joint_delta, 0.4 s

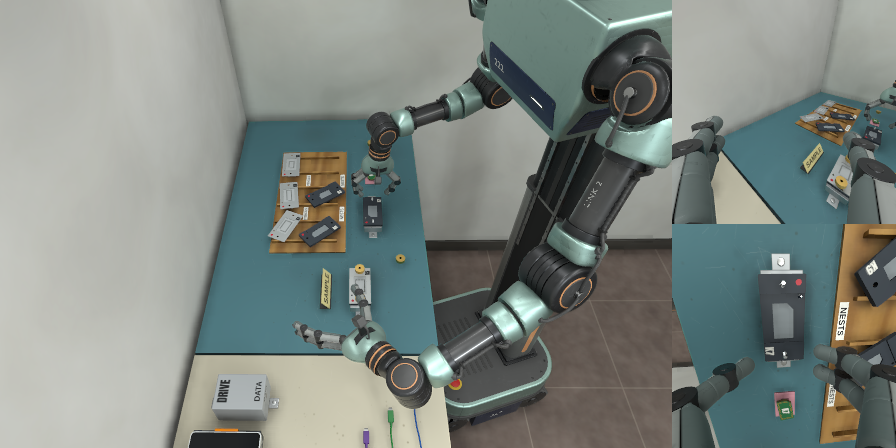R joints -21 6 106 3 -81 19, 314 -275 71, 7 -4 -100, 96 -28 8, 61, tips 0 -39 138, 12 38 139, -12 38 139. L joints 18 15 54 98 -75 -15, 573 164 225, 37 -91 -18, -93 -38 0, 126, tips 0 75 145, 12 -74 147, -12 -74 147. Torso joints 923. Base. Camera 679 687 1095, -16 -64 -75, -96 29 -4

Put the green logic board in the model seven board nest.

R358639559498667557501t500500500i500499500m500499500 L502500497500500499500 B500500500
